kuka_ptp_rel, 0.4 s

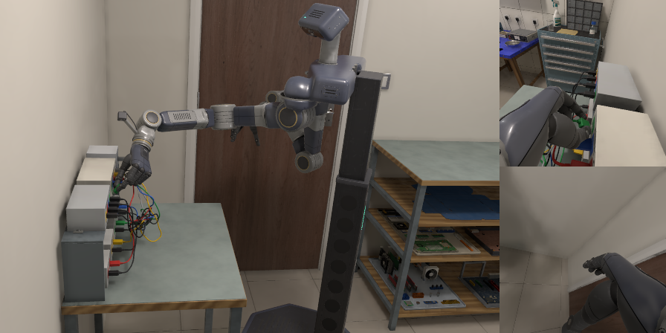R joints 27 5 -3 128 14 -98 -17, 389 -279 134, 0 0 -100, 100 0 0, 96, tips 15 -12 123, 21 106 124, 4 106 125, -13 107 122, -28 104 102. L joints -15 76 82 70 62 59 -64, 518 557 219, 40 53 -74, 80 -60 0, 2, tips 14 -37 124, 15 -63 125, 6 -45 62, -10 -43 56, -22 -42 51. Torso joints 660. Base. Camera -224 1760 834, 26 -90 -36, -95 -30 8

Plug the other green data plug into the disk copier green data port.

L: PTP_REL {A1 0.33, A2 0.03, A3 -0.10, A4 -0.57, A5 -0.11, A6 0.14, A7 0.23}
L: GRIP(0.0)
L: SET_thumb({thumb_x 0.5, thumb_y -4.6, thumb_z -2.3})
L: SET_index({index_x 1.0, index_y 4.1, index_z -3.1})
